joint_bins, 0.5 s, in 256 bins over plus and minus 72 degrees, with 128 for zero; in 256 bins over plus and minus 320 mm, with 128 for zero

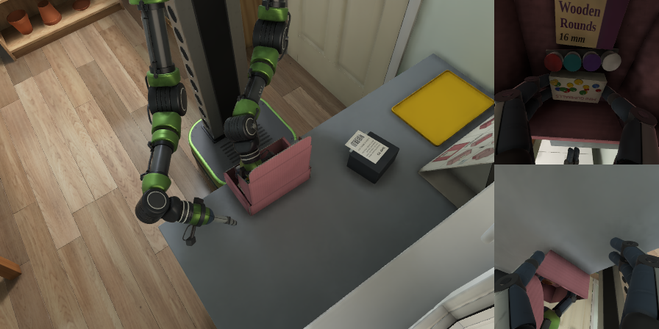R joints 35 21 73 56 -95 110, 549 -391 785, -2 35 -93, -70 -67 -24, 98, tips 0 -58 146, 12 57 147, -12 57 147. L joints -50 26 64 -28 -59 -119, 499 -234 746, 0 -17 -99, 100 0 0, 70, tips 0 44 146, 12 -43 147, -12 -43 147. Torso joints 584. Base. Camera 1023 -474 1845, -47 22 -86, 55 83 -9

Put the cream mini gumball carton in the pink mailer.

126 128 126 128 130 129 178 128 131 128 128 125 128 128 125 128 128 128 128 128 128 128 111 128 130 128 128 126 128 128 126 128 128 128 128 128
